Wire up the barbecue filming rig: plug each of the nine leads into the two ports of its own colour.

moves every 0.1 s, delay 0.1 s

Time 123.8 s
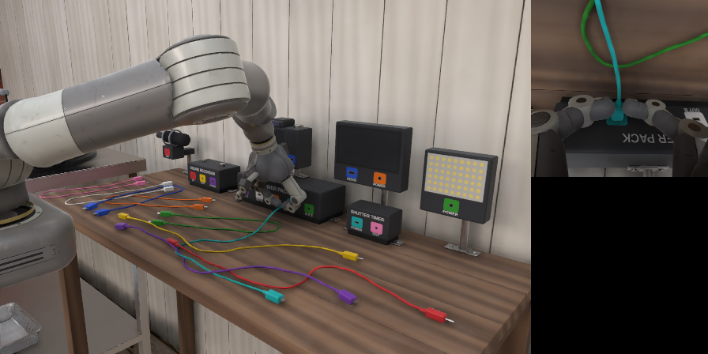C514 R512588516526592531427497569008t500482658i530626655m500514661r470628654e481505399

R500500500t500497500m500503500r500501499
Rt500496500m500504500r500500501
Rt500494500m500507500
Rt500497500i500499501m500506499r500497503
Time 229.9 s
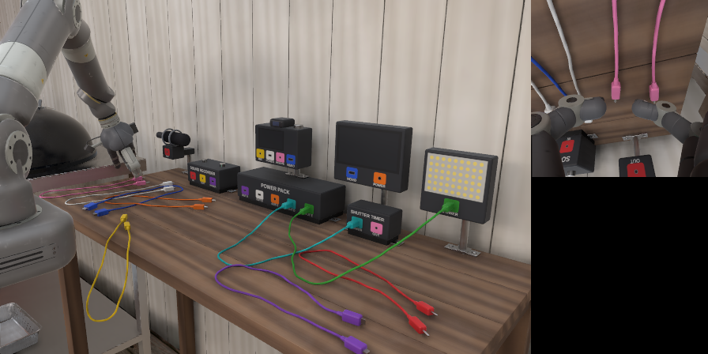C514 R396586598527593524450492587029t500473658i530619662m500525660r470623659e390473496

Ri500502498
Ri500502498
R500504500i500504496
R501512499
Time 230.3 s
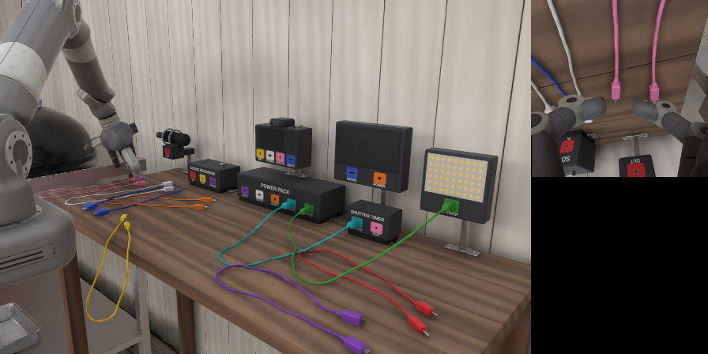C514 R396586598527593524450492587029t500473658i530620661m500525660r470623659e390473496

R501517499i500502497
R500517500i500500499
R500515500i500497502
R501511500
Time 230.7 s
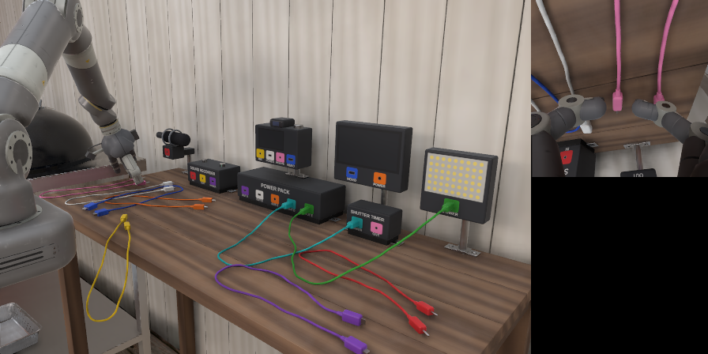C514 R396592598527593524451492587029t500473658i530622658m500525660r470623659e390476498

R501506500
R500502499
Ri500500501
hold
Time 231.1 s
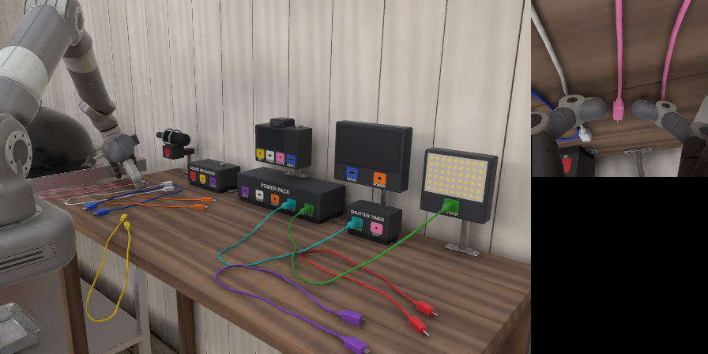C514 R397595598528593524450492587028t500473657i530620660m500525660r470623659e390477499

hold
R499502499t500504501i500504496m500495500r500502498
hold
Rt500504501m500495500
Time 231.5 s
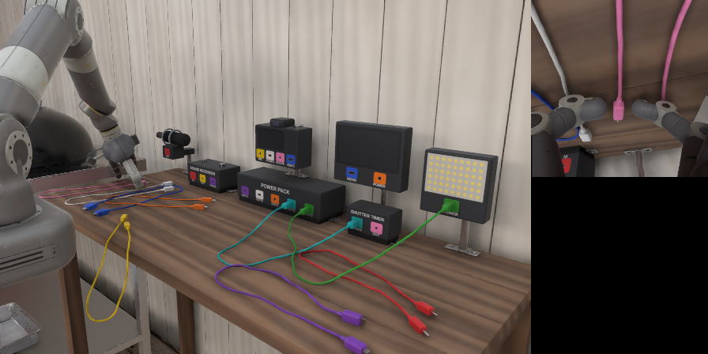C514 R397595598528593524450492587027t500474657i530621660m500524660r470623659e390477499

R499501500t500503501m500495500
R501497498t500503501m500495500
R503491496m500495500
R507481493t500504500i500501500m500495500
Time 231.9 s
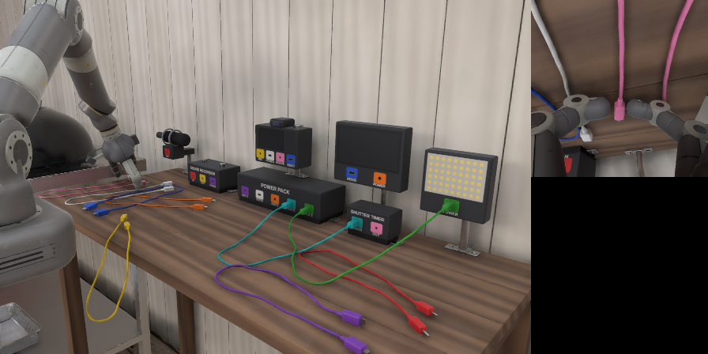C514 R397595597528593524450493587016t500478658i530624657m500518660r470622659e390476499

R509476491t500504500m500495500
R506484494t500504500m500494500
R502495498t500505500m500494500
Rm500495500
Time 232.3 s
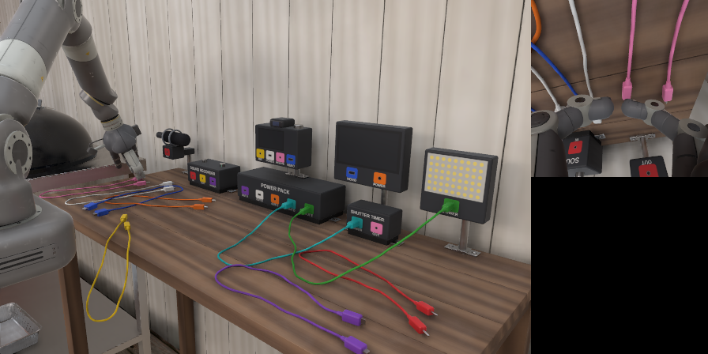C514 R399587594527593525450492586007t500481658i530625656m500512661r470622659e391470494

Rt500505499
R500500500t500505499
Rt500505499
Ri500501499r500504496
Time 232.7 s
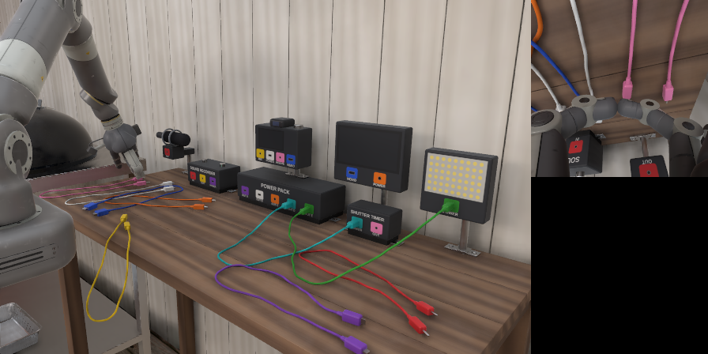C514 R399587594527593524450492587000t500486658i530625657m500507661r470622659e391471494

Rm500499499
hold
Ri500501499
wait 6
R499498502t500493499i500498501m500509499
R497497505t500489499m500513499
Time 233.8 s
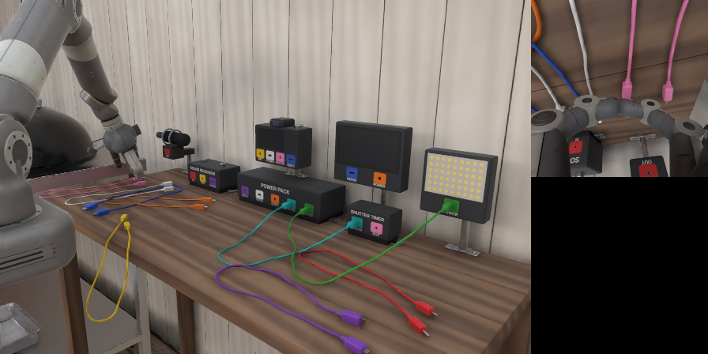C514 R399587595527593524450492587000t500488658i530626655m500508661r470622659e391471494

R495497506i500499501
R496497505t500493500
R498498503
hold
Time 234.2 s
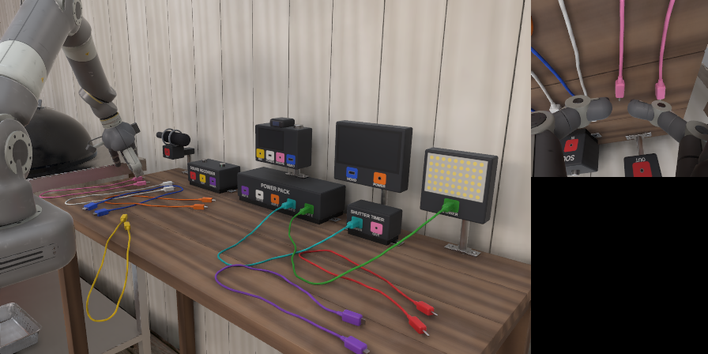C514 R398586597527593524451492587019t500478657i530625656m500520660r470622659e391472495

hold
hold
R499508499500499500500
R498516499
R498519500500499500500
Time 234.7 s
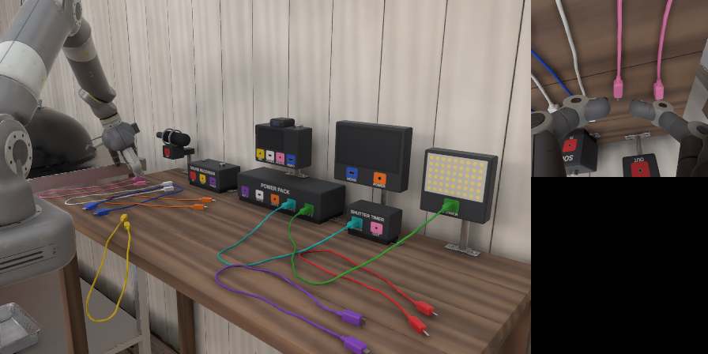C514 R397587597527593524450492586021t500477657i530625657m500521660r470622659e391472496

R499517500
R500513499
R500509499
R500504500
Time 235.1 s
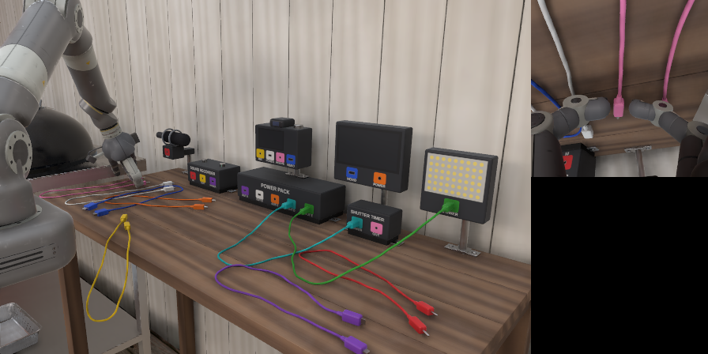C514 R397594597527593524449492586021t500477657i530625657m500521660r470622659e390476498

hold
Rt500500501
hold
Rt500504501m500496500r500502498
Rt500505501m500495500
hold
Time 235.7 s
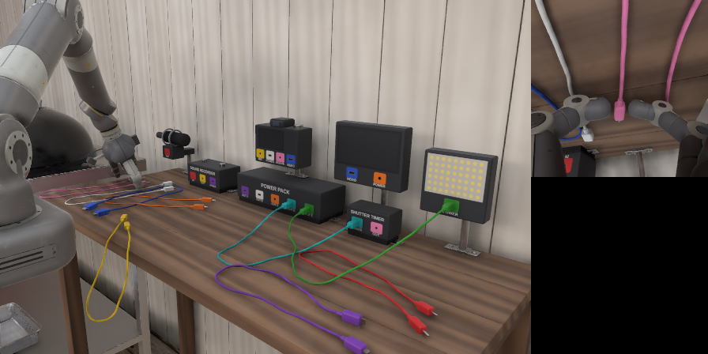C514 R397595597527593524449492586018t500479657i530625657m500520660r470622659e390476499

Rt500503500m500495500
Rt500503500m500495500
Rm500495500
Rt500502498i500499501m500493496
Rt500512492i500495504m500478485r500499500
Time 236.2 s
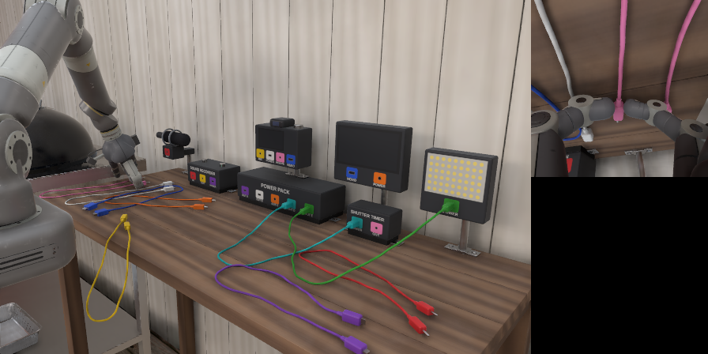C514 R397595597527593524449492586009t500482658i530625657m500515661r470621660e390476499

Rt500521486i500493506m500467473r500496503
Rt500522485i500493506m500466473r500493506
Rt500521487i500492506m500468477r500492506
R501496499t500517489i500492506m500472481r500491506
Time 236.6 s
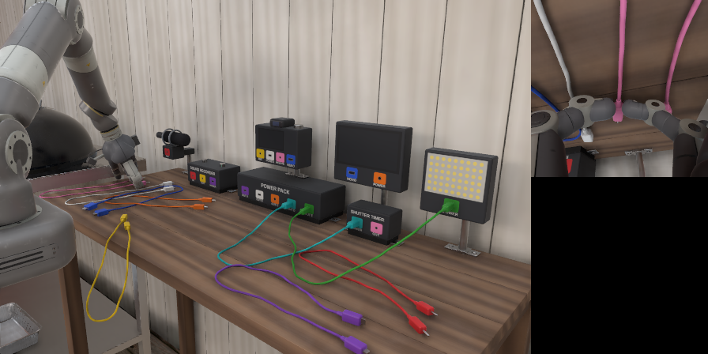C514 R397595597527593524449492586006t500483657i530619662m500513659r470614666e390476499

R503490497t500514492i500492506m500476485r500492505
R506481495t500516490i500492505m500474482r500496503
R506476495i500492505r500496502
R503483497t500513492i500492505m500478486r500496502
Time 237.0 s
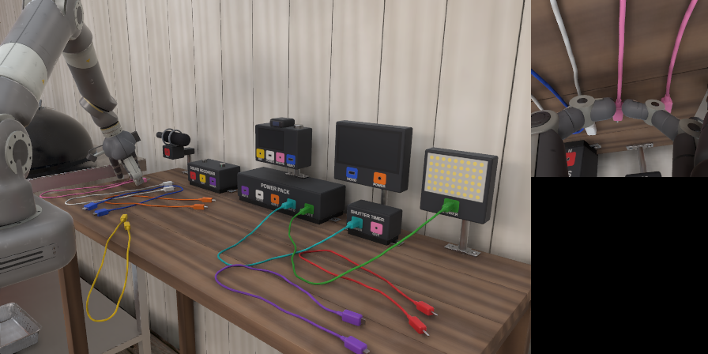C514 R398591596527593525449492586006t500484657i530610669m500513660r470605672e391473496

R501495498t500511494i500492505m500481489r500498501
Ri500493504r500497501
Ri500497501
Ri500509494r500509494
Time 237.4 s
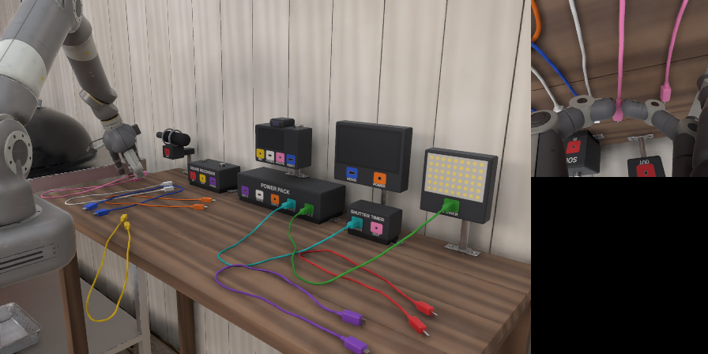C514 R399587595527593524449492586006t500484657i530601674m500513660r470602674e391471494

Ri500522485r500523484
Ri500523483r500523483
Ri500518486r500517487
hold
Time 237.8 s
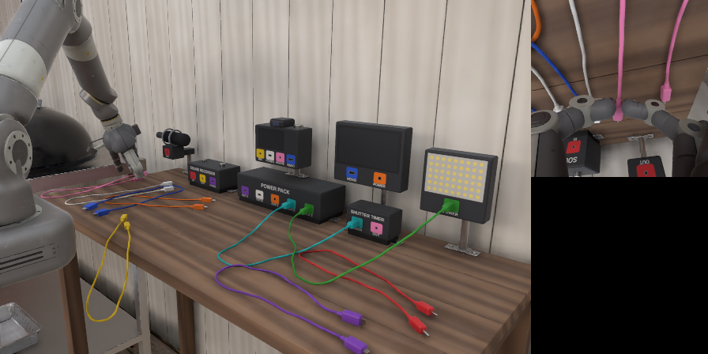C514 R399587595527593524449492586006t500483657i530613666m500513660r470615665e391471494

hold
hold
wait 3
R503487494500499500500
R506474487
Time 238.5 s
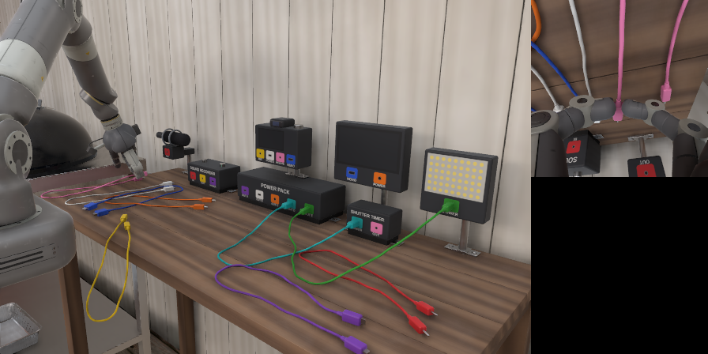C514 R399587595527593524449492586006t500483657i530626655m500513660r470627655e391471494

R510460479
R512454474499500501500
R514452471
R516452469498500502500
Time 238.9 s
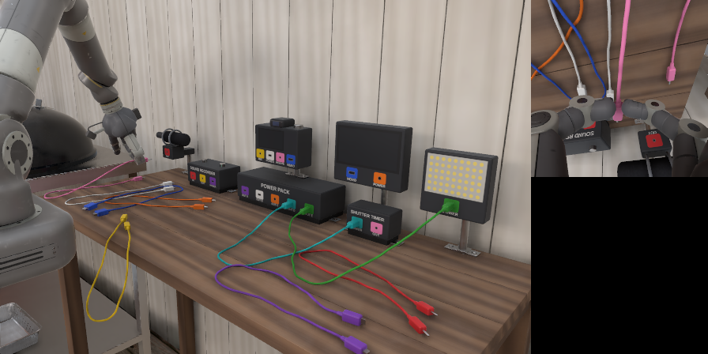C514 R403571587526593525448492585006t500483657i530626655m500513660r470627655e394459483

R518453467498500503500
R520455467498501503500
R521457465497501503500
R522459464496501503500
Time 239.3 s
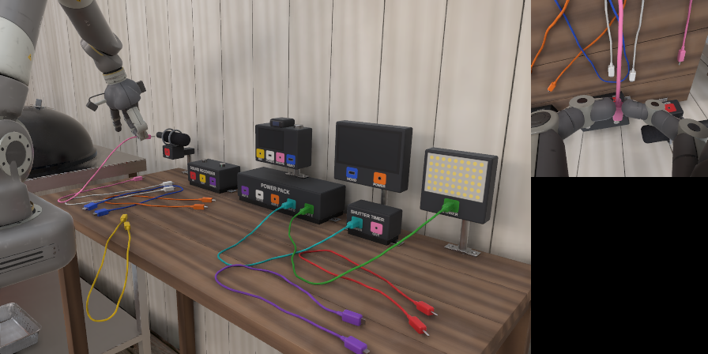C514 R410550572523594524449491585006t500483657i530626655m500513660r470627655e397447465

R523461463496502504500
R525463462496502505500
R527465460496502505500
R527467459496502505500
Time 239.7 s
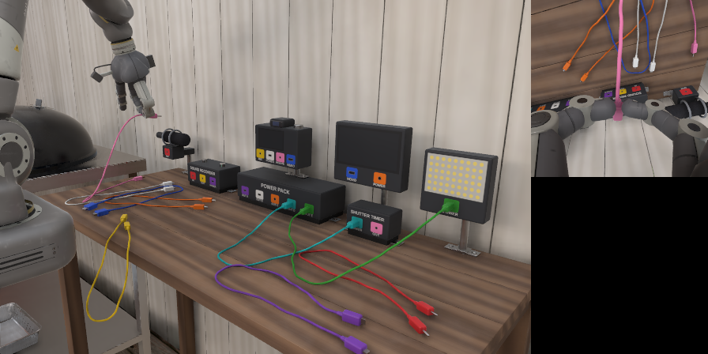C514 R420533556518596520450492586006t500483657i530626655m500513660r470627655e398440447

R527468459496502505500
R528469459496502505500
R528470458497502505500
R528470457497502504500
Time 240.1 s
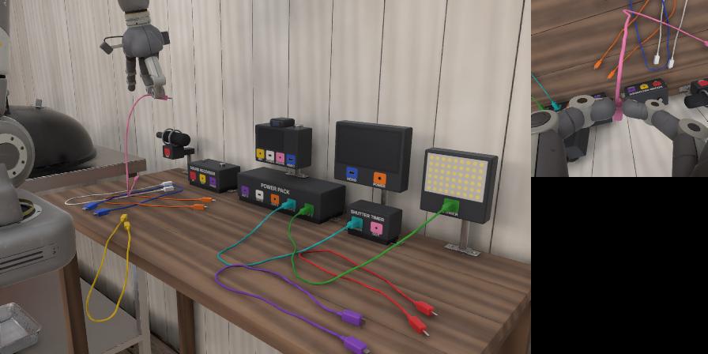C514 R432519537511598515453492588006t500483657i530626655m500513660r470627655e395437433

R528471456496501504500
R527472456496501505500
R527472456497501504500
R527472455497501503500
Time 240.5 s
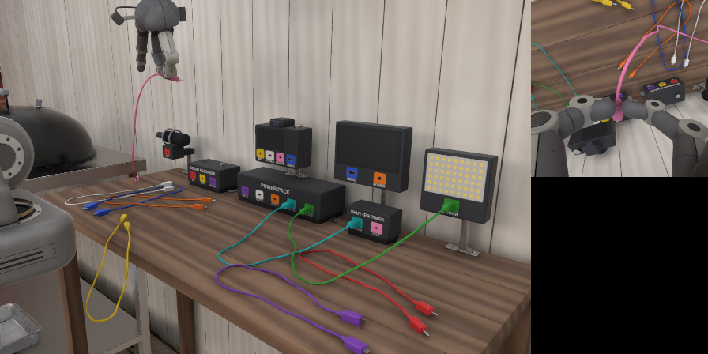C514 R444506518505599512455492589006t500483657i530626655m500513660r470627655e391436423

R527473454497501503500
R527474455497501503500
R527474454
R526475453498500501500
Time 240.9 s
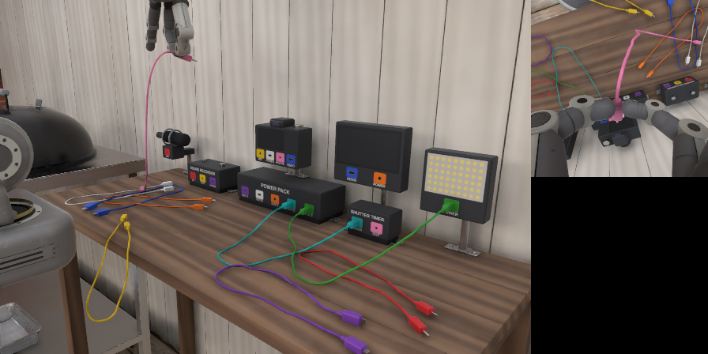C514 R455494497501600509456492590006t500483657i530626655m500513660r470627655e389436418

R527478451499499501500
R529483451
R530488451499499500500
R531492450499498499500
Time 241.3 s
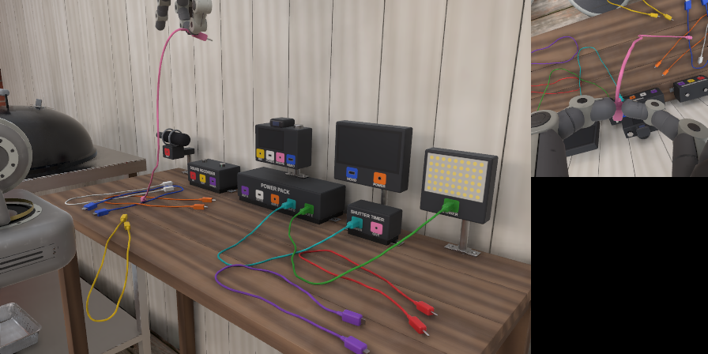C514 R465485479500600509455492589006t500483657i530626655m500513660r470627655e387436415

R531497450499498498500
R531501450500498498500
R531506451501497497500
R532511452501497496500
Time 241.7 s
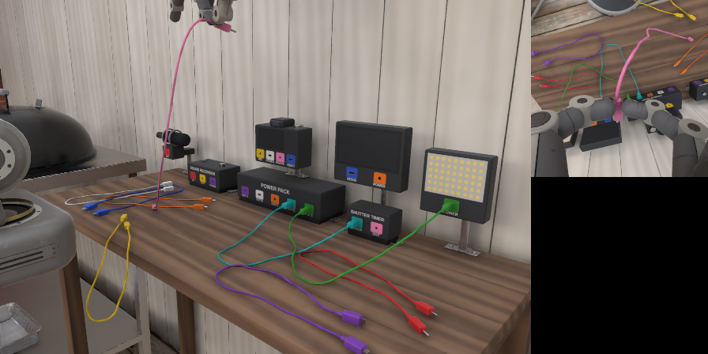C514 R478483456501600509453492588006t500483657i530626655m500513660r470627655e389436414

R532517455501497496500
R533522459502497496500
R533531467502497495500
R532539476502496495500
